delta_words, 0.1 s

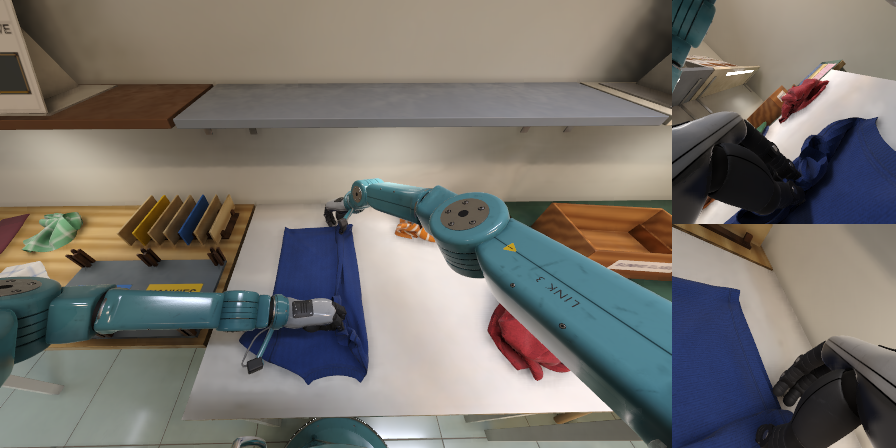R 1 538 510, 0 100 -1, -64 0 77, 32, tips 15 23 124, 21 70 125, 4 70 125. L 2 533 193, 46 88 9, -87 47 -16, 0, tips 15 -38 125, 22 -53 126, 3 -49 127. Base. Head -1 46. Camera 1339, 0 72 70, 100 0 0

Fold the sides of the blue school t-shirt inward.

R left 4 up 2 away 7 cw 5 close 2t499502500i500500500m500500500 L right 0t504464482i497523489m502513492 B500500500
